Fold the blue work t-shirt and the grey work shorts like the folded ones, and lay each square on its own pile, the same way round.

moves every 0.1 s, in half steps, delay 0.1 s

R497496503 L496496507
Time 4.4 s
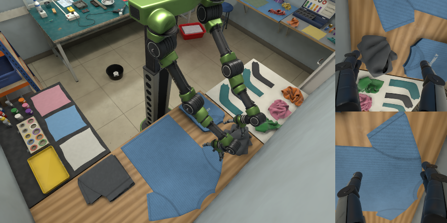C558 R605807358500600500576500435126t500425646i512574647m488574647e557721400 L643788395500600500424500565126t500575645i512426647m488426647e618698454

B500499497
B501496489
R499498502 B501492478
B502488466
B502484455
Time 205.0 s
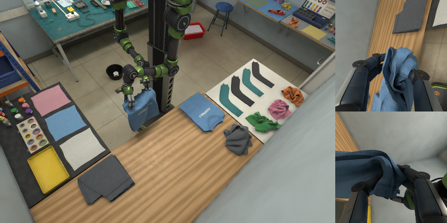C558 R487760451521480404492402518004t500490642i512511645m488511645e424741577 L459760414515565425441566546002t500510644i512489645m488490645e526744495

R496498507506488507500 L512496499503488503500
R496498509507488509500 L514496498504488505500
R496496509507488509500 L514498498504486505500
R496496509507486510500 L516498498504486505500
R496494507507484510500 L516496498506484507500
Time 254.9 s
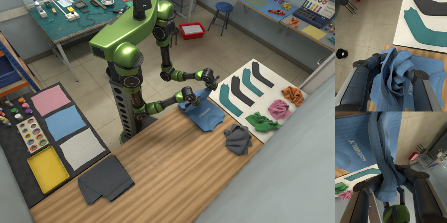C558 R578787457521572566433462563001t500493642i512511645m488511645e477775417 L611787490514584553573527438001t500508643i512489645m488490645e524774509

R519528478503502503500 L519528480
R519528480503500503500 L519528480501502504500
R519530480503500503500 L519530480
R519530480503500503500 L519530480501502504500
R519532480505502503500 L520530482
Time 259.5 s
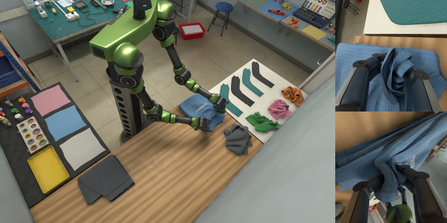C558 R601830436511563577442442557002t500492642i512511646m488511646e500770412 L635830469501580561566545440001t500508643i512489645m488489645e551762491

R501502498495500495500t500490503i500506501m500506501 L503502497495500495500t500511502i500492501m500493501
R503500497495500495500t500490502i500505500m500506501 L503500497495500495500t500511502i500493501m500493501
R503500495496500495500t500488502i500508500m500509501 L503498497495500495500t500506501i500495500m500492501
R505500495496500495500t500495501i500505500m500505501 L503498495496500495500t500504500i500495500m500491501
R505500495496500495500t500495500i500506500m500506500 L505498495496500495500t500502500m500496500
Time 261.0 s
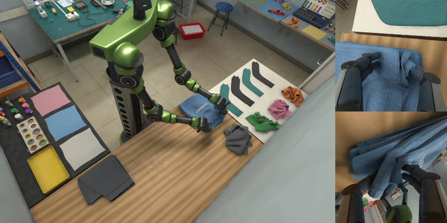C558 R606831431517569570436453561044t500469645i512530647m488530647e501769411 L640831464508584553570533437046t500532646i512469647m488469647e551761491

R513502486495500497500t500490501 L513498486
R513502486495500497500t500491501 L513498488495500495500
R513502486495500497500 L513496488
R511502487497500497500 L511498488496500495500
R511502487497500497500 L511496488496500495500
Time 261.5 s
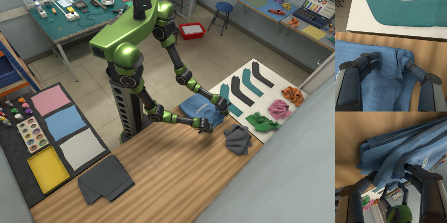C558 R609831428519571568435457563053t500464645i512534647m488534647e503769411 L643831461511586550571529436051t500535646i512466647m488466647e553760490

R509502489496500495500 L509496489495500495500
R509500489 L509496489
R506500492t500497501i500499500m500499500 L508498491497500497500
R506500492t500504500i500496499m500496499 L507498494
R503502495498500501500t500509499i500494499m500494499
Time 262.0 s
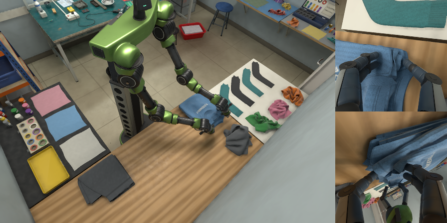C558 R612831425521572566434461564055t500462645i512534647m488534647e504768410 L645831458513587548572525435051t500535646i512466647m488466647e554759489

Rt500502500i500501500m500501500 L499498498
hold
Rt500496501
hold
Rt500496501
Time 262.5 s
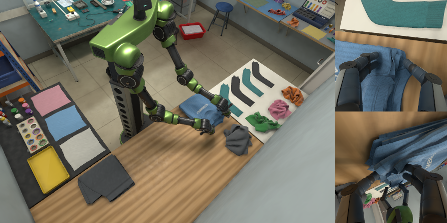C558 R612831424521572566434461564049t500467645i512534647m488533647e504768410 L646831457514587548572524435051t500535646i512466647m488466647e554759488

hold
Rt500496500 L501500502
hold
Rt500496500
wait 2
R499502498t500496501 L500498500
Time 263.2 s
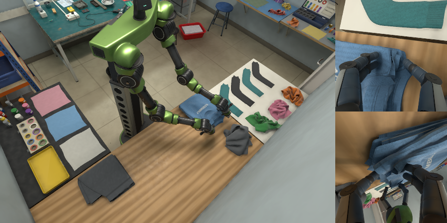C558 R612831425521572566434461564051t500465645i512534647m488533647e504768410 L646831458514587548572524435051t500535646i512466647m488466647e555759488

R498504494 L501500498
R499506490499500498500 L505500496
R501504487 L507500494498500499500
R499504484 L508498491m500501499
R499502482498502499500 L508496491497500497500
R499502482t500495500i500499500 L510496491
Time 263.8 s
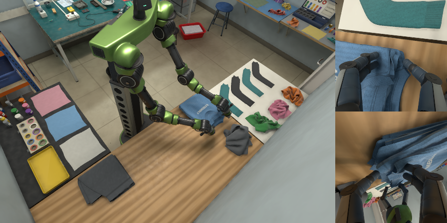C558 R613832423522572565434462564051t500466646i512535647m488533647e505768410 L647831457514587547572524435052t500535646i512466647m488465647e556758488

R499502482498500499500 L508498491m500501500
R501498483498500499500t500501500 L508498491498502499500
R499498484t500503500 L507498494
R499498488498500499500 L507496496497500497500
R500496492 L505496496
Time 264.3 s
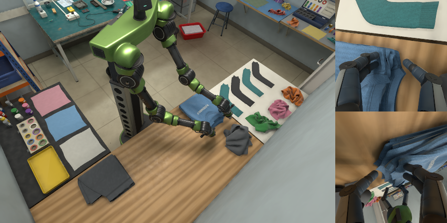C558 R613832419523573564434464565054t500463646i512534647m488533647e505768409 L650831455515588546572522434051t500535646i512466647m488466646e558756486

R499498496499500498500 L501498498m500501501
hold
hold
hold
hold
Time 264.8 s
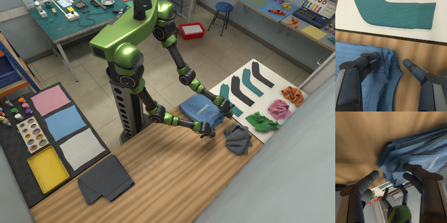C558 R613832417524573564433465566052t500464646i512534647m488533647e504768409 L650831454516588545572521434051t500535646i512466647m488466647e558755486

R498498501
Lm500500499
R501496502
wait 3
R498494501 L498494501
R496488499 L498490501
R496476499 L498480501
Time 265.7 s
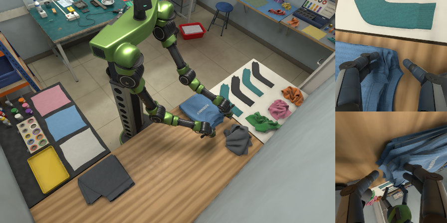C558 R614831418524573564433465566052t500464646i512534647m488533647e505768409 L651830454516588545572521434051t500535646i512466647m488466646e558756486

R497464497 L496472501
R499450496 L498460501
R498440494i500501500m500501500 L499452502
R500434492496506499500 L499442502
R501432489492510500500t500499500i500502500m500502500 L497434503m500499500
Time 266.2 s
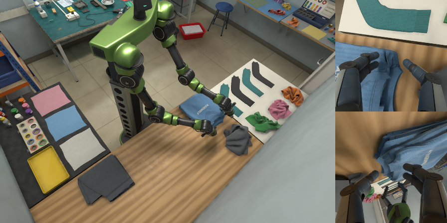C558 R613822417524573564433465566053t500464646i512534647m488534647e503768409 L651823454516588545572520434051t500535646i512466647m488466646e557757487

R502432487487516499500m500502500 L495428504498500499500
R504432484485518500500t500498500i500502500m500503500 L493424504t500501500i500499500
R507434479484520501500 L491422507497500497500
R512436476484520501500t500497500i500502500m500503500 L488422508497500497500t500501500
R515440473484520501500i500502500m500502500 L486424508497500497500i500499500
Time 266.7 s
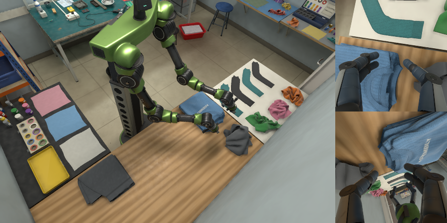C558 R615809413531579553442472577057t500462646i512536647m488537647e502769410 L650808455518588543572518434053t500536646i512466647m488465646e554759489

R517446472484520501500t500498500i500503500m500502500 L482424511t500501500i500499500m500499500
R516450470484520501500i500502500 L479426512498500499500
R518454470484520501500t500498500i500503500m500502500 L475426515497500497500t500501500i500499500
R523460471484520501500i500502500m500502500 L473426516i500499500
R525464472484520501500t500497500i500502500m500503500 L472428518497498497500t500501500m500499500
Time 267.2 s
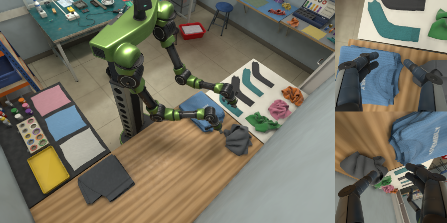C558 R619798406537585538455481587062t500460646i512540647m488539647e505767410 L646792457520589541573515433054t500537645i512465646m488465646e551761491

R527468471483520499500 L468430520i500499500
R529470471483522499500t500498500i500502500m500503500 L467430522498498499500t500501500i500499500
R533472470483522499500i500502500m500502500 L463430523498500499500
R536472467484522501500t500498500i500503500m500502500 L462432526497500497500t500501500i500499500m500499500
R538474466482520501500 L458434527497500497500i500499500
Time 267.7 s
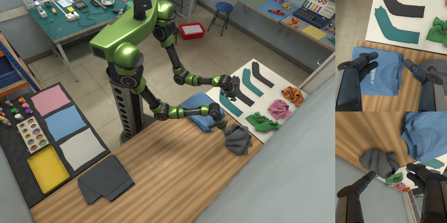C558 R625791399542588521469492595068t500457646i512542647m488542647e512764411 L639777461522590539573512433056t500537645i512464646m488464646e549763493

R540476466482520501500t500497500i500503500m500502500 L456436529t500501500m500498500
R543480467484520501500i500502500 L456438529498498499500i500499500
R543484467485520500500i500502500m500502500 L456444527498498499500
R539488470485518500500 L460452526498500499500
R534490474487516499500t500499500m500502500 L463458523499500498500t500501500i500499500
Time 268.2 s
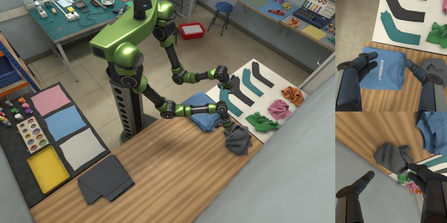C558 R635787391543590504483504599073t500454646i512545647m488544647e522758412 L631764467523590537573508433058t500538645i512463646m488462646e546765495

R529492479489512499500 L468466520499500498500
R524494483491510498500m500501500 L473472516
R515496487 L480482510
R508498491496504499500 L488488508
R503498495 L491492505
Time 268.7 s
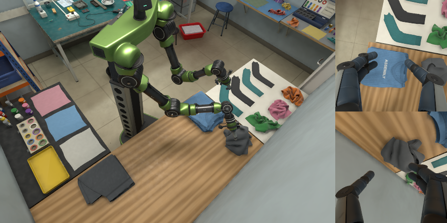C558 R641786387543590494491510599075t500453646i512545647m488546647e529753412 L625758471525590536573507432059t500539645i512462646m488462646e545766496

L494496502
hold
hold
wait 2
R498506501e504506499 L498506501e504508499
R498518501e504518499 L498518501e504520499
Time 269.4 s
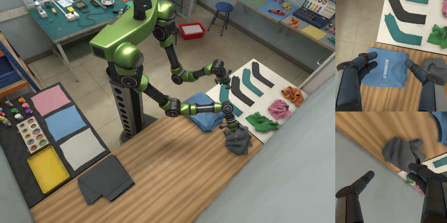C558 R641786386543590493492511599075t500453646i512545647m488546647e530752412 L625758471524590536573507433059t500539645i512462646m488462646e545766496

R498532501e504534499 L498534501e504536499
R498546501e504544499 L498546501e502546499
R498560501e502550499 L498560501e497554503
R498562501e502550499 L498562501e495556504
R498558501e502550499 L498558501e497554503
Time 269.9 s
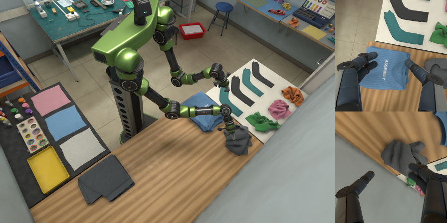C558 R641796386543590493492511599075t500453646i512545647m488546647e530759412 L625767471524590536573507433059t500539645i512462646m488462646e545773496

R498550501e504548499 L496552501e500552500
R496550499e504550499 L496550499e502552499
R496550499e504550499 L498550499e502552499
R498550499e504550499 L498550499e502550499
R498548501e504548499 L498548501e504550499
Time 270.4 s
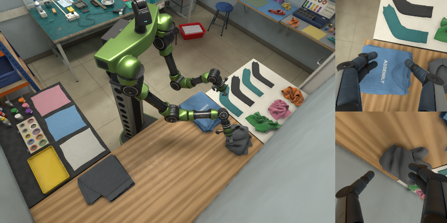C558 R641807386543590493492511599075t500453646i512545647m488546647e530771412 L625779471524590536573507433059t500539645i512462646m488462646e544785496

R498548501e504548499 L498548501e502550499
R498548501e504548499 L498548501e502550499
R498548501e504548499 L498548501e502550499
R498546501e504548499 L498546501e504550499
R498540501e504548499 L498540501e507548496
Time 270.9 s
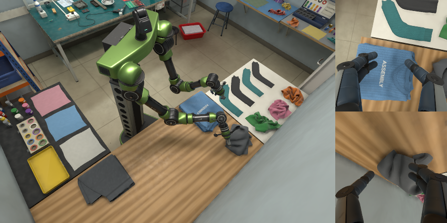C558 R641818386543590493492511599075t500453646i512545647m488546647e530782412 L625790471524590536573507433059t500539645i512462646m488462646e544796496

R498528501e506538498 L498528501e509538495
hold
hold
hold
hold
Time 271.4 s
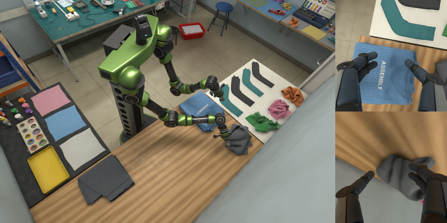C558 R641823386543590493492511599075t500453646i512545647m488546647e530789412 L625794471524590536573507433059t500539645i512462646m488462646e545803496

hold
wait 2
R500500500502502499500
R500500500502504499500
R502500501504506499500
R504500501504506499500
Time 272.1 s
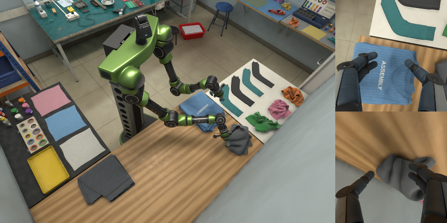C558 R641823386543590494493511599075t500453646i512545647m488546647e530789412 L625794471524590536573507433059t500539645i512462646m488462646e545803496

R507502502506508500500
R509504502508510500500
R511506503508510498500
R511510503508510498500
R509514502508512498500i500499500m500499500
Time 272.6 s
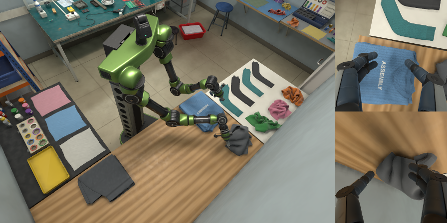C558 R643824387544590495499506600075t500453646i512545647m488546647e533786412 L625794471524590536573507433059t500539645i512462646m488462646e545803496

R509514502510512499500t500501500
R509516502510512499500
R509518502510512499500
R509520502508512498500
R508520500508512498500m500499500
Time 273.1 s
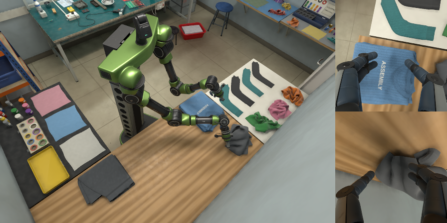C558 R646828387544590497507499600074t500454646i512545647m488545647e536783411 L625794471524590536573507433059t500539645i512462646m488462646e545803496

R506522500508512498500
R506524500510512499500
R506524500508512500500
R508528500506508498500
R506532500504504499500
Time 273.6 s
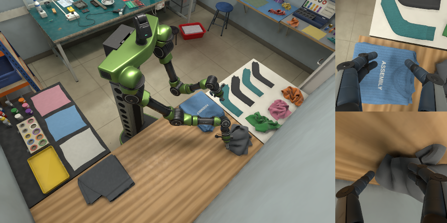C558 R648833387545589499516493598073t500454646i512545647m488545647e539779411 L625794471524590536573507433059t500539645i512462646m488462646e545803496

R506534500
R504534501
R501530502
R500524500
R498518501
